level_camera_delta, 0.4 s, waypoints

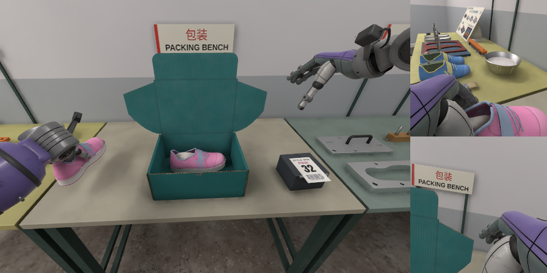R 240 147 447, -44 84 32, 11 -30 95, 96, tips 15 -12 123, 21 106 124, 4 106 125, -13 107 122. L -433 373 451, 3 82 57, 100 0 -6, 56, tips 15 -11 124, 21 -81 125, 4 -82 125, -12 -79 122. Base. Head 0 33. Camera 486, 0 55 84, 100 0 0

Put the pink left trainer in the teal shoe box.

R500500500t500500500r500500500 L581416475500553500485t501471494i499517498m500510498r500504499 B500500500
